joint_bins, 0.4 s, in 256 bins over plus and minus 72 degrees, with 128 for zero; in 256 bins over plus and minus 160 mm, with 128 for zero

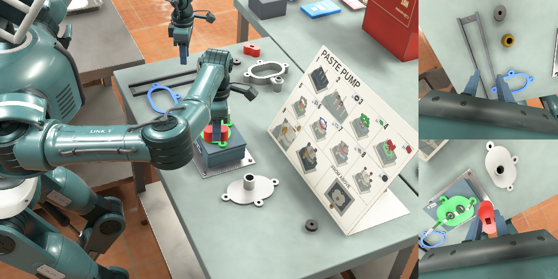R joints 100 21 -98 89 -81 86 -107, 478 -55 155, 0 -1 -100, -10 -99 1, 26. L joints 113 66 -124 100 -83 76 16, 449 374 103, 1 0 -100, -25 -97 0, 36. Torso joints 361. Base. Camera 303 -1039 1044, 12 73 -68, 99 -16 0

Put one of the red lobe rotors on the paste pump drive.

124 104 128 106 127 126 102 0 128 128 128 128 128 127 128 83 130 128 128 128
